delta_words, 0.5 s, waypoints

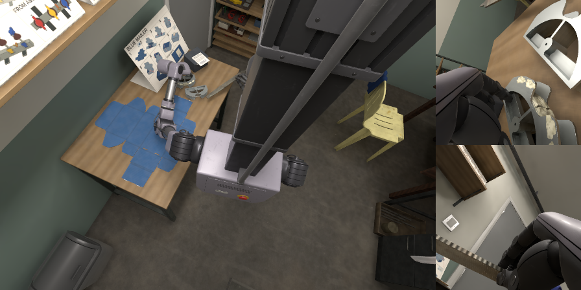R 227 1037 939, -66 10 75, -7 -99 7, 0, tips 15 38 124, 21 52 125, 5 54 125, -12 56 121, -29 50 109. L -104 1084 968, -11 91 40, -93 5 -36, 54, tips 13 0 125, 25 -95 127, 5 -43 74, -11 -40 66, -27 -37 60. Base. Camera 1940, 9 90 42, 99 -10 0

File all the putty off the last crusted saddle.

R right 2 near 1 tipaway 0t509536480i499484492m500486492r500495498l500500500 L right 57 down 5 away 6 tipaway 4 cw 12 open 31t504518495i503471487m500500500r500500500l500500500 B500500500
